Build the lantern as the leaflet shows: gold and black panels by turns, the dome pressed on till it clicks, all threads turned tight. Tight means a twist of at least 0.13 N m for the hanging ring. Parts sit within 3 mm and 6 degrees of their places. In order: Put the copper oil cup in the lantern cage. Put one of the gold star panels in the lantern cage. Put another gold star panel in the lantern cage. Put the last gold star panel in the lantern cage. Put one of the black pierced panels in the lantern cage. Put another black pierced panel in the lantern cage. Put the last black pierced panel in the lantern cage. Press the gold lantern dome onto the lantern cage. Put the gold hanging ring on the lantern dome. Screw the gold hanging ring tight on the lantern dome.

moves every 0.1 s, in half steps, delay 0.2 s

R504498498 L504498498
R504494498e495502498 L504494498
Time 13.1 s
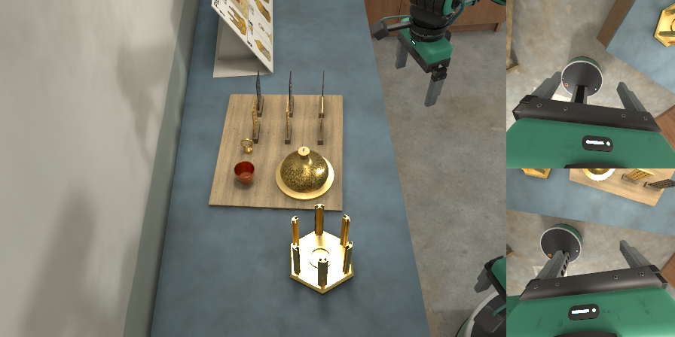C553 R566678429500600500471500596110e627661487 L576691308500600500470500595110e617633225

R504482500e495490498 L504484498e499486503
R504468500e495478498 L502468499e499472503
R504454498e488478495 L504456498e499464503
R504450498e483480493 L504450498e499460503
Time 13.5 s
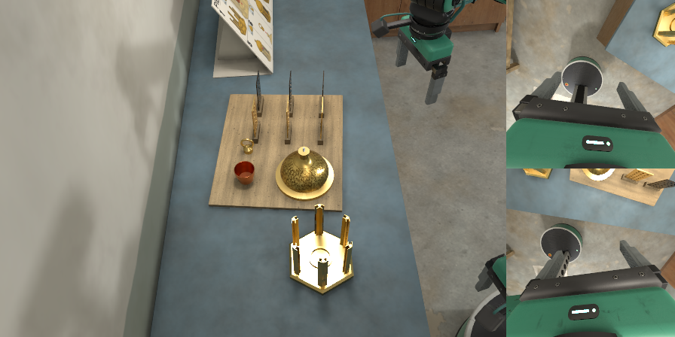C553 R566675429500600500471500596110e627658487 L576687308500600500470500595110e617630225

R504456498e487478496 L504456498e498464501
R502460499e494468496 L502458499e496462502
R502456499e496462497 L504456498e496460502
R504452498e496460497 L504454498e499456503
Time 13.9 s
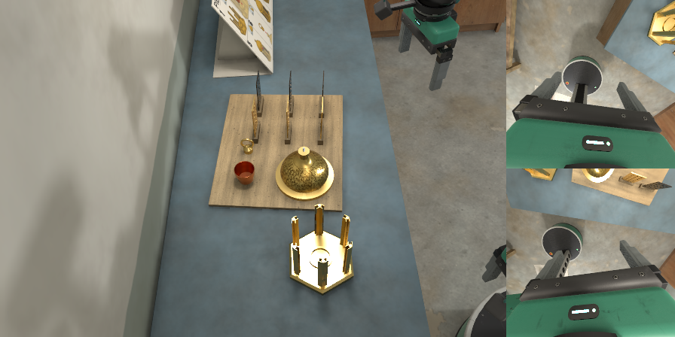C553 R566666429501600500471500596110e625651487 L576678308500600500470500595110e617621225

R505454497e495464498 L504456498e499460503
R504462500e497468499 L504464498e496466502
R503460501e496466497 L502458499e496462502
R504456498e496460497 L502454499e497458504
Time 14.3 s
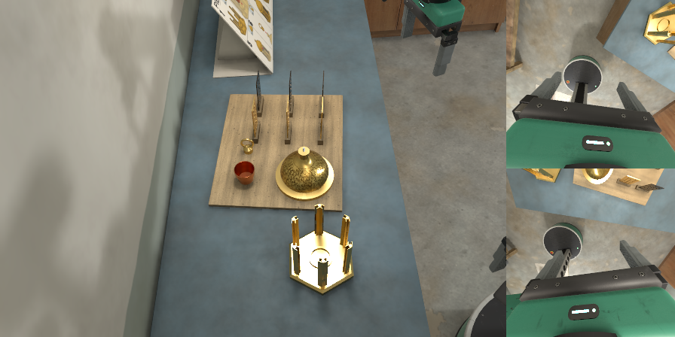C553 R566657429500600500471500596110e625644487 L576670308500600500470500595110e617614225

R504458498e500458500 L504458500e499460503
R504472498e505458502 L506474499e496470502
R504486498e505472502 L504488498e496484502
R504496498e500492500
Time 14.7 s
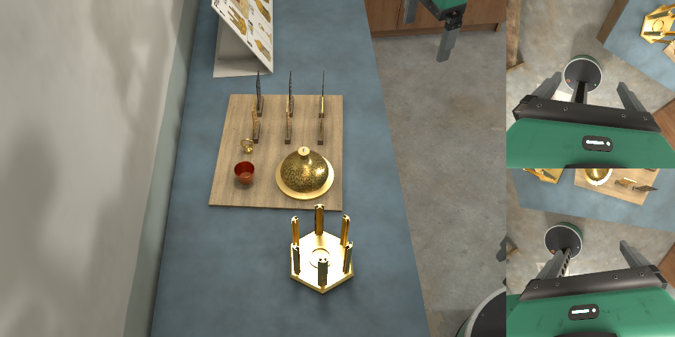C553 R566649429500600500471500596110e626635487 L576661308500600500470500595110e617605225

Re495508498
hold
L504496498
B500500501
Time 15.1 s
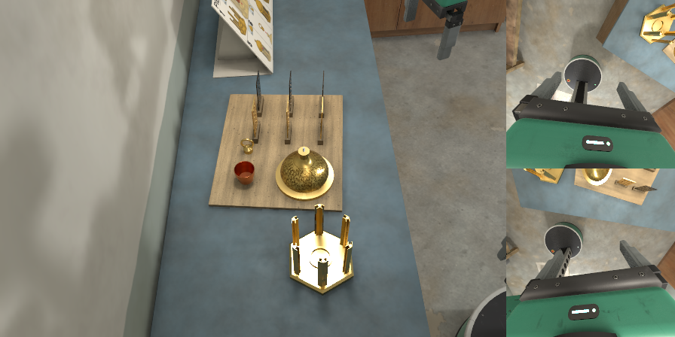C553 R566649429501600500471500596110e627630487 L576661308500600500470500595110e617603225

B503497509
B507492523
B512487539
B516484553
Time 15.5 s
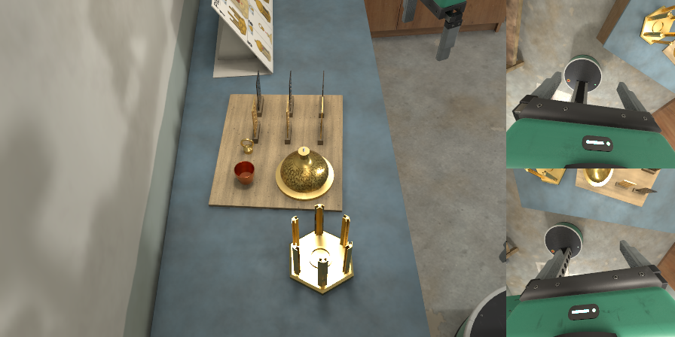C553 R562648426500600500468500595110e621631486 L576660305500600500467500594110e619603223

B520481563
B522479569
B522479569
B520480567
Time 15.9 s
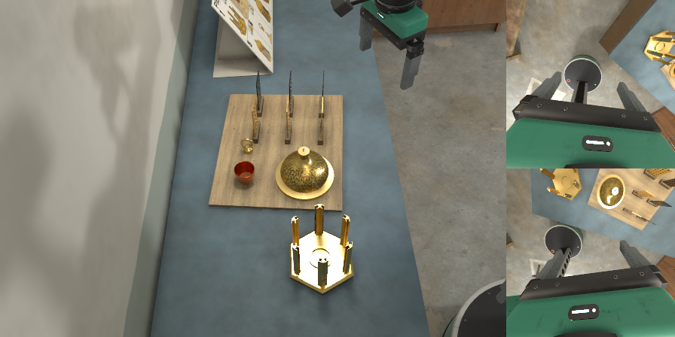C553 R538649405501600500452500588110e586631475 L573661289500600500451500587110e630603216

B517483557
B514486545
B509491529
B504496513
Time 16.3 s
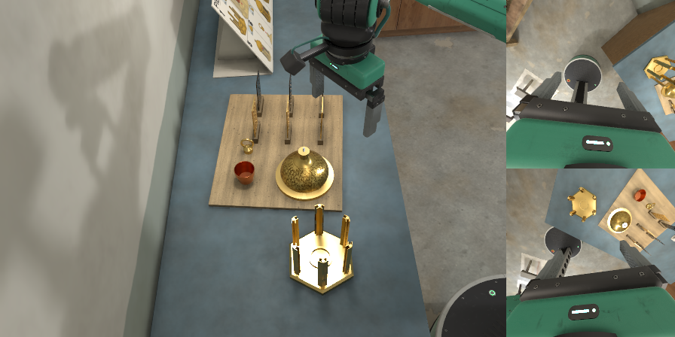C553 R519649382500600501438500578110e555630459 L574661273500600500437500578110e643603211

hold
hold
hold
hold
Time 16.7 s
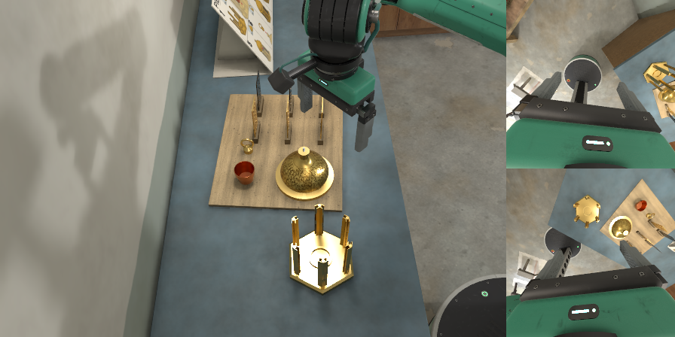C553 R518648379500600501436500577110e551630456 L575661271500600500435500576110e645603210

hold
R492518511500506500464
R484536526500510500500
R473554540501516502500
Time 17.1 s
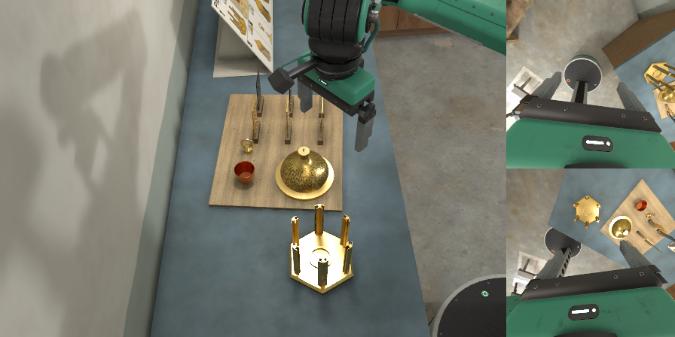C553 R516650379501600501437500578098e553628458 L574661271500600500435500576110e644603211

R465570547499522503500
R458578550498526501500
R456582551500528500500
R455582552501530502500
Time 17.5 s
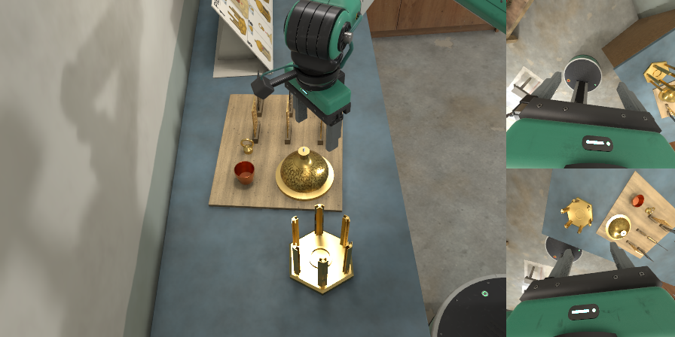C553 R510662387500600501447500585074e561617463 L575661271500600500435500576110e645603211

R456582551499530503500
R458580550499530503500
R459580552501532502500
R458582550501532502500
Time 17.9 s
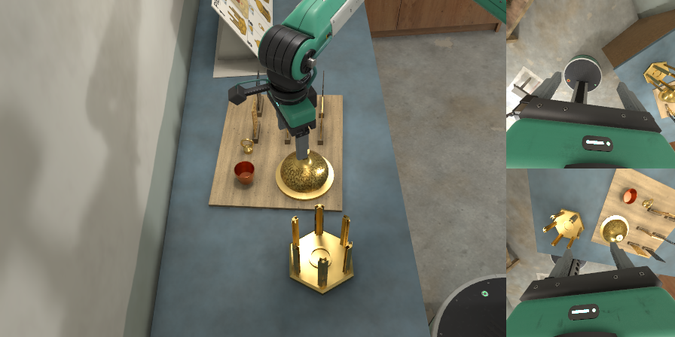C553 R500680398500600500467500594074e564612464 L574661271500600500435500576110e644603211

R458580550501532502500
R456582551500532500500
R458580550500532500500
R458582550501532502500
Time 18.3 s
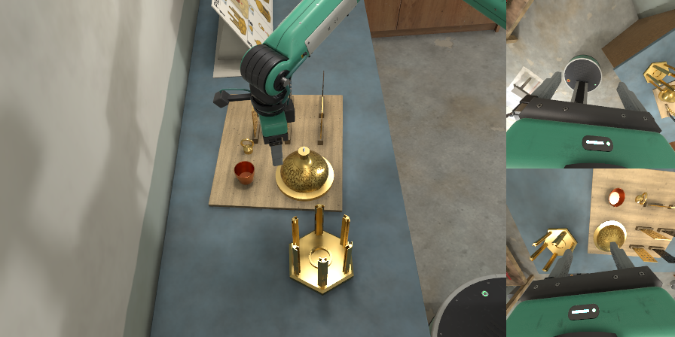C553 R490698410500600501490499600074e562615463 L574661271500600500435500576110e645603210

R458582550501530502500
R458580550501528502500
R458580550501528502500 L504498500
R459578547499526503500
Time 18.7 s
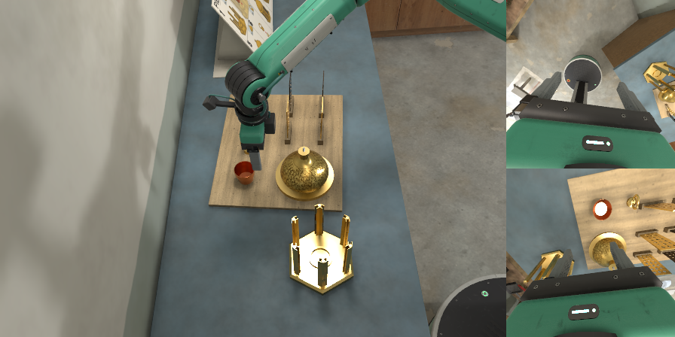C553 R479718422500600501516499599074e555626460 L574661271500600500435500576110e645603210

R463572543501522502500
R474556529501516502500
R486544516501512502500
R495528507
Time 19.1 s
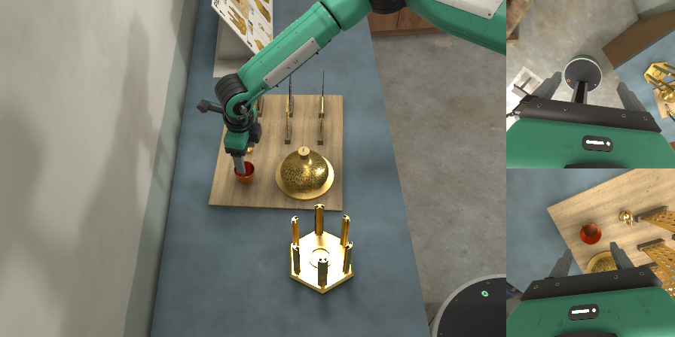C553 R471733431500600501531499595074e552635457 L574661271500600500435500576110e645603210

R501518502
R504510498
R504506498
R503502501
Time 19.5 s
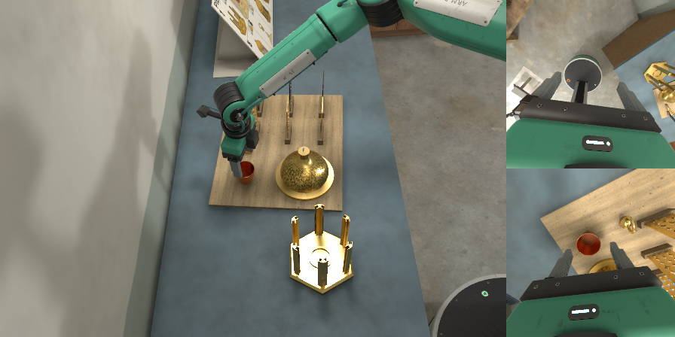C553 R470739433499600501534499594074e550641455 L574661271500600500435500576110e645603210

R503500501
hold
hold
hold
hold
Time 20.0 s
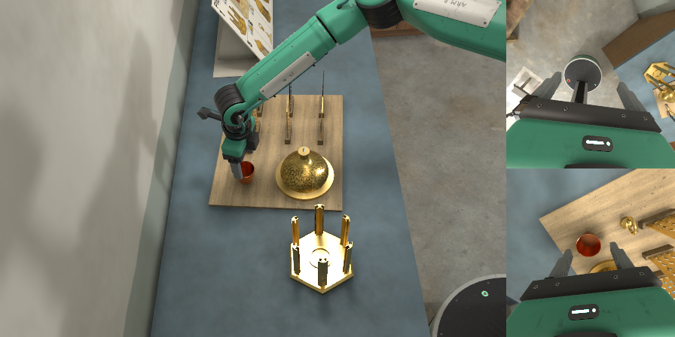C553 R470740433499600501534499594074e550642454 L574661271500600500435500576110e645603210

R504496500
R506494499
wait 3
R500508496
R498520492497500499500
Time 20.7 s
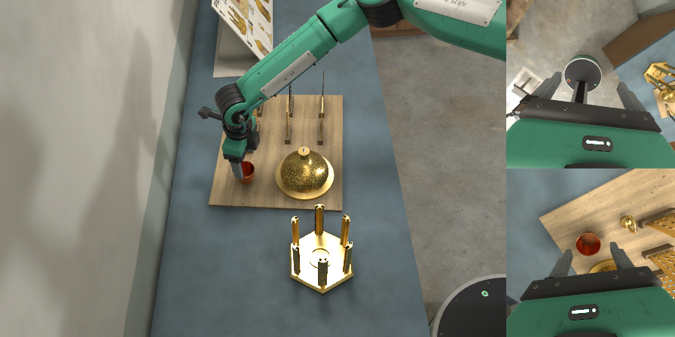C553 R470740433499600501534499594074e550641455 L574661271500600500435500576110e645603210

R501524493
R504520498
R503516501
R503512501
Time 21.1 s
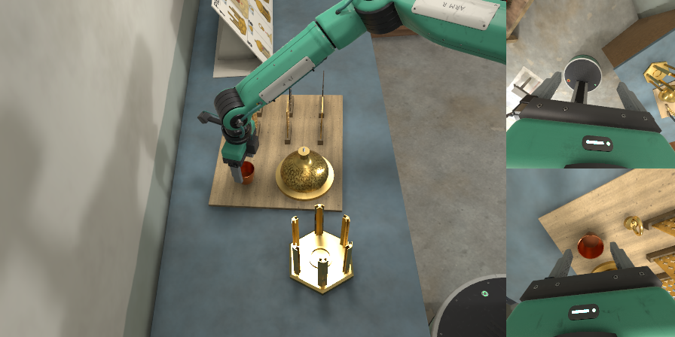C553 R470744431500600500534500594074e549645453 L574661271500600500435500576110e645603210

hold
R504500500
R502498499500500500460
R502496499500500500460
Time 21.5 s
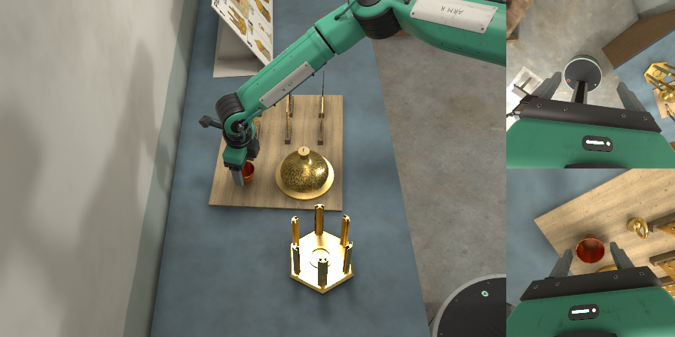C553 R470747432500600500534500594074e549646452 L574661271500600500435500576110e645603210

R502496499500500500460
R504496500500500500490
R504496500500500500490
R503496501500500500490
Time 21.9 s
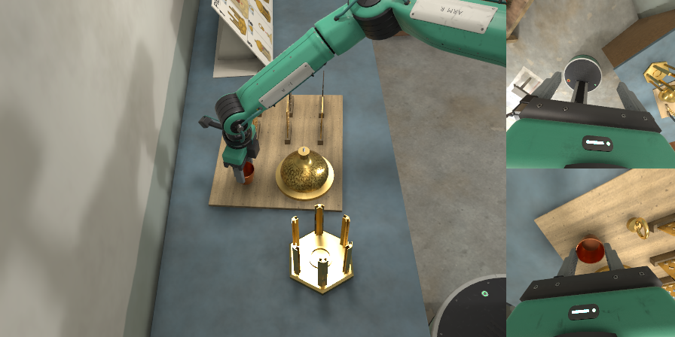C553 R470747431500600500534500594051e549647452 L574661271500600500435500576110e645603210

hold
hold
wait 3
R505474497501504502500
R509452491501506502500
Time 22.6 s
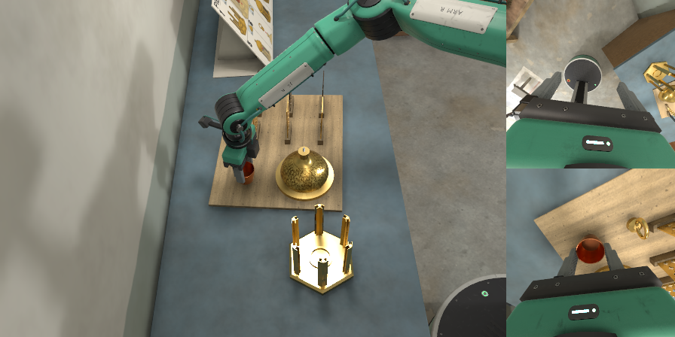C553 R470747432500600500534500594051e549647452 L574661271500600500435500576110e645603210

R520434477500510500500
R532428457499516498500
R544428440500522500500
R551434427500524500500
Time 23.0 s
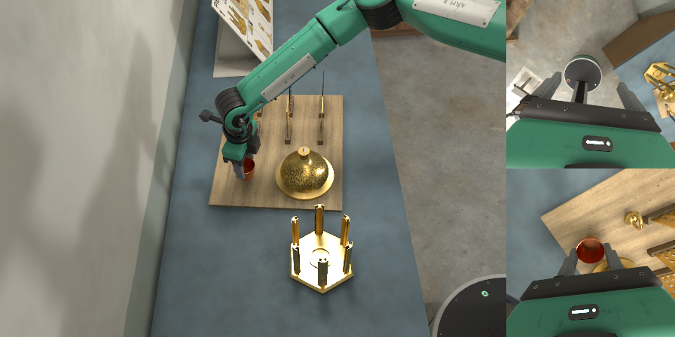C553 R472737428500600501540500592051e551638456 L574661271500600500435500576110e645603210

R554438421500524500500
R555442418497526499500
R556444420497526499500
R556444420499528498500
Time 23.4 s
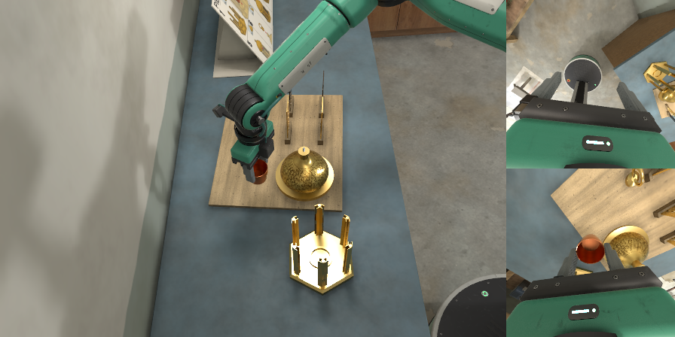C553 R481725415500600501553499585051e553631458 L574661271500600500435500576110e645603210

R556446420500528500500
R557446418500526500500
R558446419499526498500
R556448420499526498500
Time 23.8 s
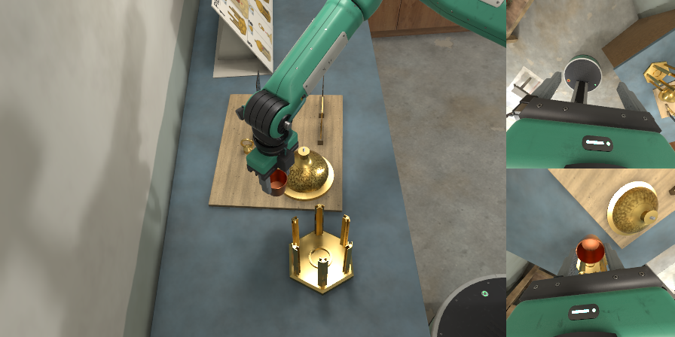C553 R494713396500600501571500570051e554628459 L574661271500600500435500576110e645603210

R556454420498524501500
R556464420498522501500
R550480430500518500500
R537500445500514500500
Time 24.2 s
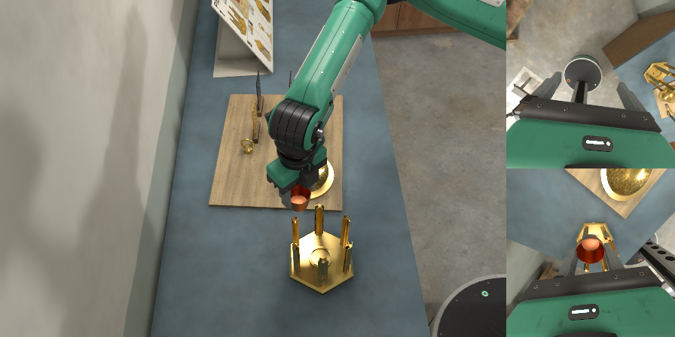C553 R504704380500600500581500558051e552631457 L574661271500600500435500576110e645603210

R524518468499510498500e483530479
R514528484499508498500e489516488
R508526494
R505520497
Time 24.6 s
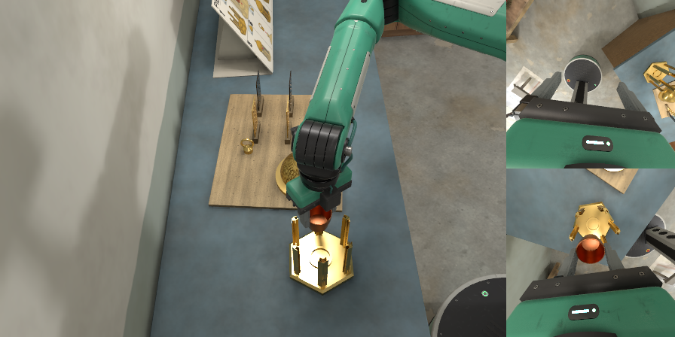C553 R511704368500600500588499548051e548639453 L574661271500600500435500576110e644603211

R504512500
R503506501
hold
hold
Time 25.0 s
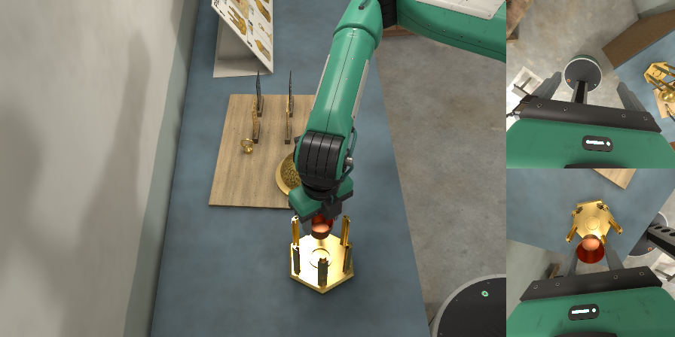C553 R512709368501600500588499547051e548640452 L574661271500600500435500576110e645603211

R504498500
hold
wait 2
R507514505
R511534512
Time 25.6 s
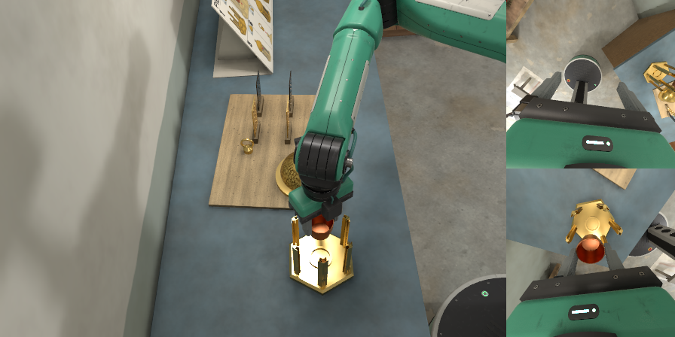C553 R512709368501600500588499547051e548640452 L574661271500600500435500576110e645603211

R511548512
R508556507501502502500
R505570502
R504582498
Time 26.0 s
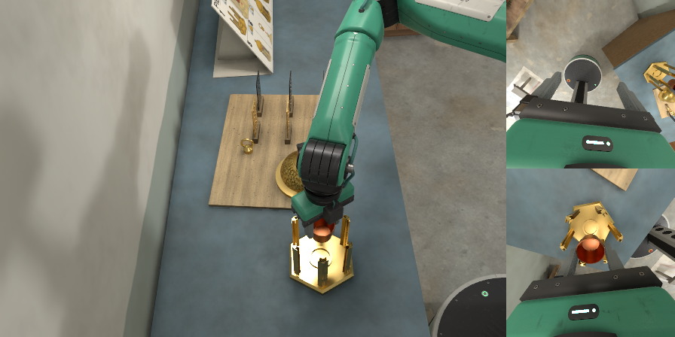C553 R513717370500600500588499547051e548640453 L574661271500600500435500576110e645603211

R503580501
R503568501
R504550500
R504534500
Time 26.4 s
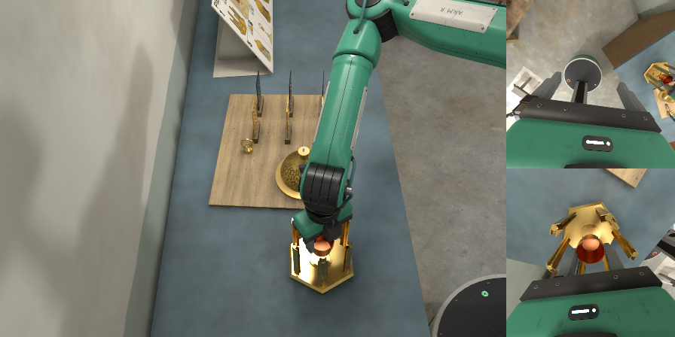C553 R513736370500600501589499546051e547649450 L574661271500600500435500576110e645603211

R504516498
hold
hold
R503496501
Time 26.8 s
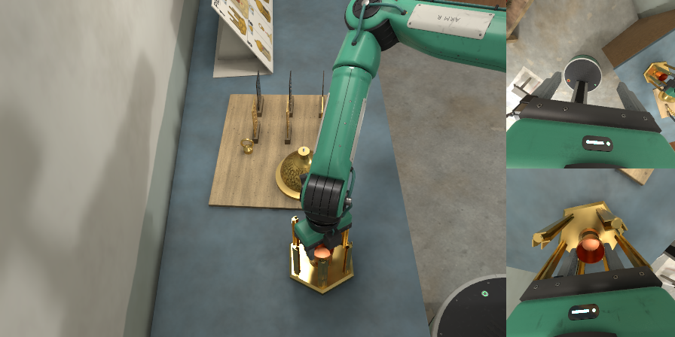C553 R513741370500600501589500546051e547651449 L574661271500600500435500576110e645603211

hold
R501500502
R497504504
R498508505
R501508502
R504506500
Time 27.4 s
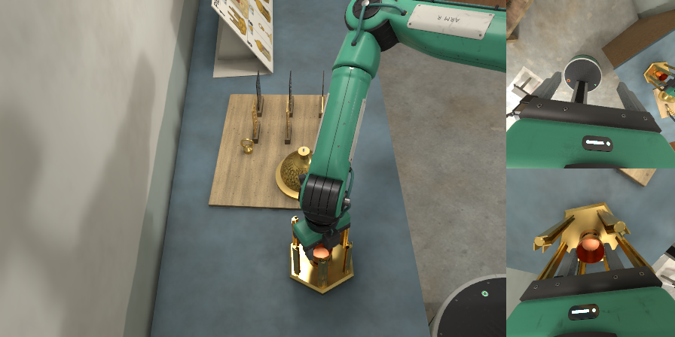C553 R513742370500600501589500546051e547652449 L574661271500600500435500576110e645603211

R504506500
R503508501
R502508499
R502508499
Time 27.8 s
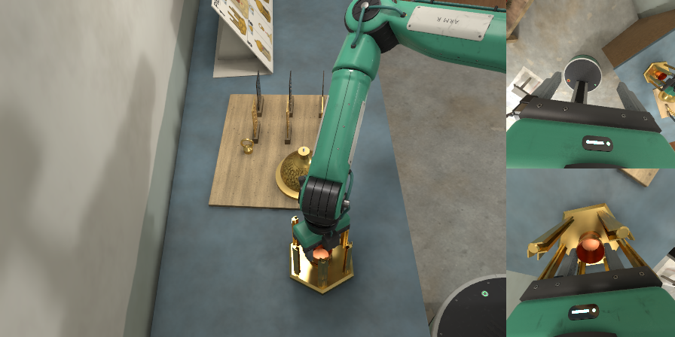C553 R513744371500600501589500546051e547653449 L574661271500600500435500576110e645603211

hold
R503498501
hold
hold
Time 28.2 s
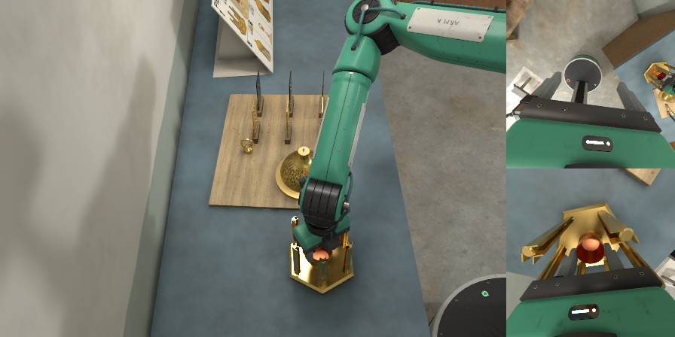C553 R513745371500600500589500546051e547653448 L575661271500600500435500576110e645603211

hold
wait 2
R502498499500500500513
hold
hold
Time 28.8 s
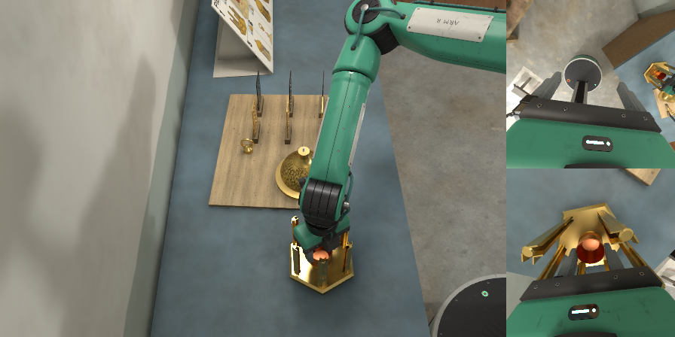C553 R513745371500600500589500546051e547653448 L574661271500600500435500576110e644603211

hold
hold
hold
R503472501
R503444501
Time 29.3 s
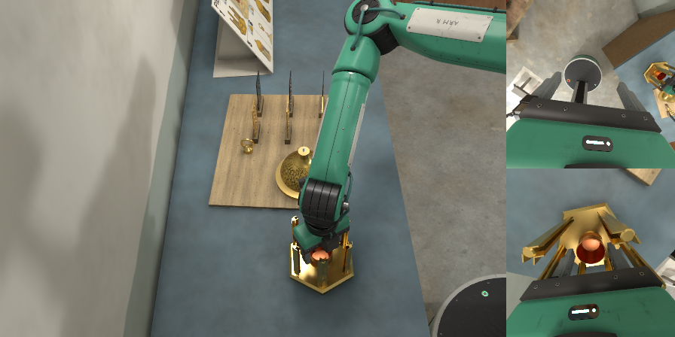C553 R513746370500600500589500546064e547654448 L574661271500600500435500576110e645603211

R501416502
R503400501
R503392505500504500500
R505396518500508500460
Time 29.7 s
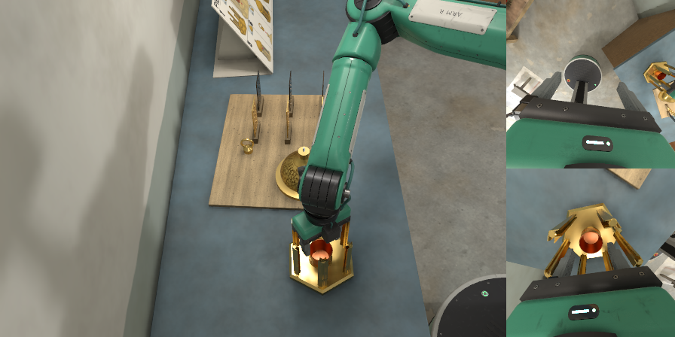C553 R512733371500600500589500546064e547648450 L574661271500600500435500576110e645603211

R506410539499512498460
R507428563499514498460
R510448587500516500481
R513464601500518500500
